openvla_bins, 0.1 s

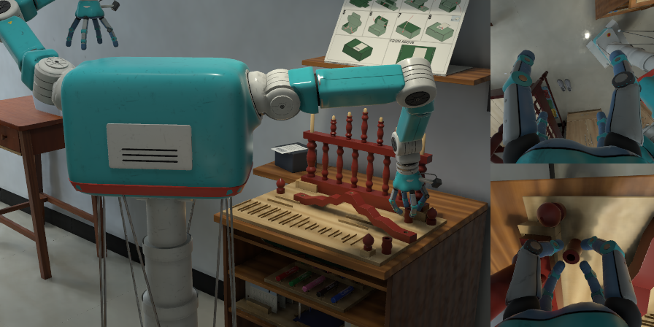R 473 131 1899, 14 89 44, -99 16 -1, 38, tips 0 -26 123, 26 0 123, 0 26 123, -26 0 123. L -462 -362 1986, 1 96 30, 99 2 -11, 126, tips 0 73 123, 73 0 123, 0 -73 123, -73 0 123. Base. Camera 746, -1 -95 -30

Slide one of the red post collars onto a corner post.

128 128 128 128 128 128 77 128 128 128 128 128 128 128 128 128 128 128 128 128 128 128 128 128 128 255 128 128 128 128 128 128 128 128 128 128 128 128 128 128 128
